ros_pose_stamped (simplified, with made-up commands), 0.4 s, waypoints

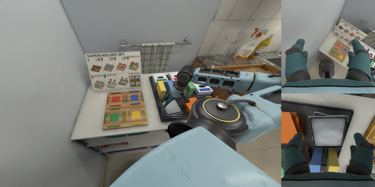R 238 -449 110, 0 0 -100, 47 88 0, 112, tips 19 -71 128, 19 70 128, -19 70 128, -19 -70 128. L 445 30 709, 64 -7 -77, -4 -100 6, 112, tips 19 66 131, 19 -66 131, -19 -66 131, -19 66 131. Base. Head -41 49. Camera 110 -54 601, 49 -43 -75, -66 -75 0
right_pose: {position: {x: 0.2381, y: -0.4486, z: 0.1105}, orientation: {x: 0.241, y: 0.970, z: -0.001, w: 0.001}}
right_gripper: {position: 0.1117}
right_thumb: {thumb_x: 0.0186, thumb_y: -0.0709, thumb_z: 0.1283}
right_index: {index_x: 0.0186, index_y: 0.0703, index_z: 0.1281}
right_middle: {middle_x: -0.0186, middle_y: 0.0702, middle_z: 0.1282}
right_ring: {ring_x: -0.0186, ring_y: -0.0703, ring_z: 0.1281}
left_pose: {position: {x: 0.4450, y: 0.0299, z: 0.7088}, orientation: {x: 0.940, y: -0.007, z: 0.338, w: 0.033}}
left_gripper: {position: 0.1117}
left_thumb: {thumb_x: 0.0186, thumb_y: 0.0661, thumb_z: 0.1310}
left_index: {index_x: 0.0186, index_y: -0.0661, index_z: 0.1310}
left_middle: {middle_x: -0.0186, middle_y: -0.0661, middle_z: 0.1310}
left_ring: {ring_x: -0.0186, ring_y: 0.0661, ring_z: 0.1310}
base: {forward: 0.0000, left: 0.0000, turn_left: 0.000}
head: {pan: -0.721, tilt: 0.850}

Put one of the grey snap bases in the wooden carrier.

right_pose: {position: {x: 0.2386, y: -0.4482, z: 0.0658}, orientation: {x: 0.241, y: 0.971, z: 0.000, w: 0.000}}
right_thumb: {thumb_x: 0.0186, thumb_y: -0.0710, thumb_z: 0.1280}
right_index: {index_x: 0.0186, index_y: 0.0710, index_z: 0.1278}
right_middle: {middle_x: -0.0186, middle_y: 0.0709, middle_z: 0.1279}
right_ring: {ring_x: -0.0186, ring_y: -0.0710, ring_z: 0.1278}
left_pose: {position: {x: 0.4451, y: 0.0298, z: 0.7088}, orientation: {x: 0.940, y: -0.007, z: 0.338, w: 0.033}}
base: {forward: 0.0002, left: 0.0001, turn_left: 0.001}
